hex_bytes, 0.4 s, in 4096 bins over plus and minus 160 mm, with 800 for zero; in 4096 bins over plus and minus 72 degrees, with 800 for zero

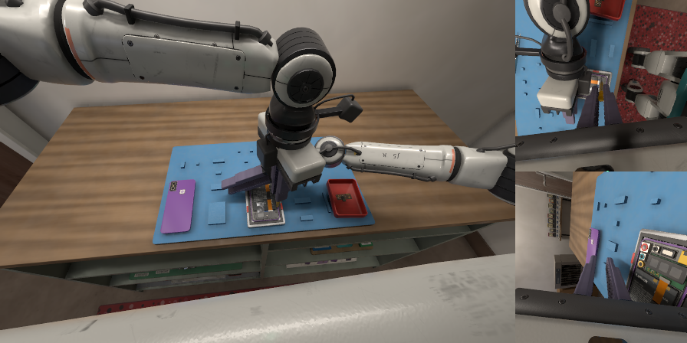R -73 439 265, -89 44 -7, 44 90 4, 20. L 46 364 207, 1 100 -1, 37 -1 -93, 10. Base. Head -8 54. Camera 495, 0 81 58, 100 0 0

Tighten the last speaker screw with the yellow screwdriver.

800800800800800800D7F80A8008078017FEDB1FFF800800800800800
